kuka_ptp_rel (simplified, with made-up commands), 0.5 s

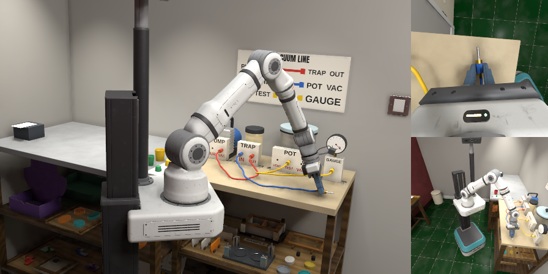R joints -24 44 101 -43 27 90, 636 177 28, 33 -19 -92, -49 -87 1, 16. Torso joints 549. Base. Camera -163 -1274 636, 21 95 -25, 98 -20 4

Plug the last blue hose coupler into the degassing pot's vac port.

PTP_REL {A1 -0.86, A2 -7.52, A3 4.29, A4 11.21, A5 -5.81, A6 -33.37}
GRIP(0.1)
